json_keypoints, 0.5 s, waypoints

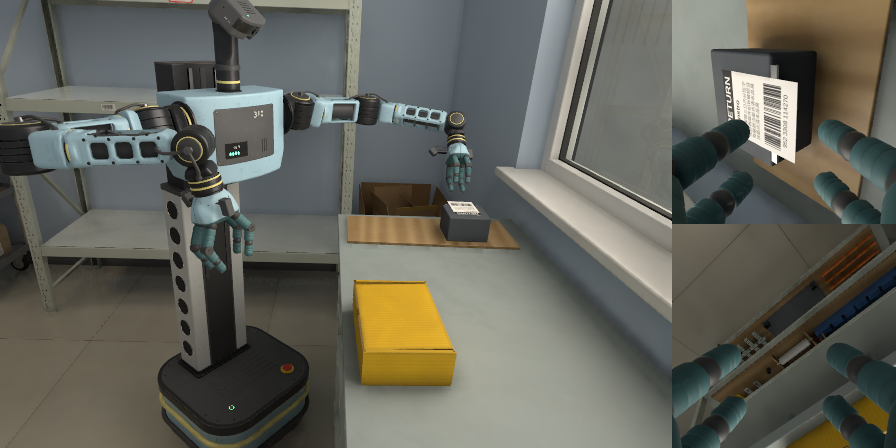R 401 -288 930, 17 14 -98, -2 99 14, 50, tips 19 -33 131, 19 33 131, -19 33 131, -19 -33 131. L 488 544 913, 43 -53 -73, -46 57 -68, 40, tips 19 28 131, 19 -28 131, -19 -28 131, -19 28 131. Base. Camera 1054 -765 1331, -58 72 -38, 77 64 3
{"right": {"points": [380.5, -304.7, 1047.2, 402.3, -322.9, 925.4, 400.6, -253.5, 934.9], "thumb": [18.8, -33.0, 130.8], "index": [18.6, 33.3, 131.3], "middle": [-18.6, 32.9, 130.9], "ring": [-18.6, -32.8, 131.1]}, "left": {"points": [436.1, 608.0, 1000.3, 474.0, 561.0, 892.3, 501.4, 527.0, 933.3], "thumb": [18.7, 27.9, 131.3], "index": [18.6, -28.1, 130.6], "middle": [-18.6, -27.8, 130.9], "ring": [-18.6, 27.7, 130.9]}, "base": [0.0, 0.0, 0.000]}

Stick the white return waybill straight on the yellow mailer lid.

{"right": {"points": [380.5, -304.9, 1047.1, 402.3, -323.1, 925.4, 400.6, -253.5, 934.9], "thumb": [18.8, -33.2, 130.8], "index": [18.6, 33.6, 131.4], "middle": [-18.6, 32.4, 131.0], "ring": [-18.6, -33.1, 131.1]}, "left": {"points": [460.8, 577.7, 953.7, 500.4, 527.7, 847.7, 527.2, 494.6, 890.6], "thumb": [18.7, 27.8, 131.7], "index": [18.6, -28.5, 130.6], "middle": [-18.6, -28.1, 131.0], "ring": [-18.6, 28.1, 131.7]}}
